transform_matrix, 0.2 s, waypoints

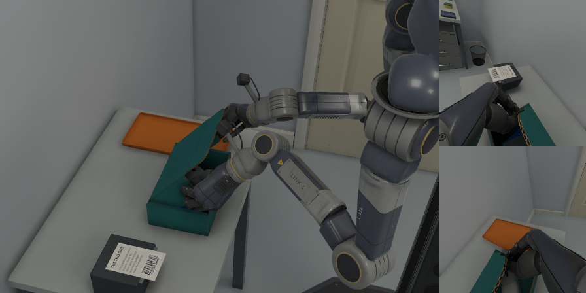R 495 -112 146, 69 37 -63, 26 -93 -26, 0, tips 15 36 125, 22 51 126, 4 51 125, -13 50 122, -27 49 109. L 494 107 147, 69 -36 -63, -26 -93 25, 0, tips 15 -36 124, 21 -50 126, 4 -52 125, -13 -51 122, -28 -49 109. Base. Camera 184 1006 1121, 19 -72 -66, -96 -26 1
right matrix: 0.678 0.260 0.688 0.495 -0.015 -0.931 0.366 -0.112 0.735 -0.258 -0.627 0.146; gripper: 0.000; thumb: 0.015 0.036 0.125; index: 0.022 0.051 0.126; middle: 0.004 0.051 0.125; ring: -0.013 0.050 0.122; little: -0.027 0.049 0.109
left matrix: 0.676 -0.255 0.691 0.494 0.014 -0.933 -0.359 0.107 0.737 0.252 -0.627 0.147; gripper: 0.000; thumb: 0.015 -0.036 0.124; index: 0.021 -0.050 0.126; middle: 0.004 -0.052 0.125; ring: -0.013 -0.051 0.122; little: -0.028 -0.049 0.109
base: 0.000 0.000 0.000

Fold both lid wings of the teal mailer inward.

right matrix: 0.648 0.294 0.702 0.491 0.015 -0.927 0.374 -0.109 0.761 -0.232 -0.606 0.137; thumb: 0.018 0.050 0.120; index: 0.020 0.042 0.123; middle: 0.004 0.050 0.123; ring: -0.012 0.048 0.121
left matrix: 0.639 -0.291 0.712 0.491 -0.013 -0.929 -0.369 0.104 0.769 0.226 -0.598 0.138; thumb: 0.017 -0.048 0.120; index: 0.020 -0.043 0.123; middle: 0.004 -0.050 0.124; ring: -0.012 -0.049 0.120; little: -0.027 -0.049 0.109
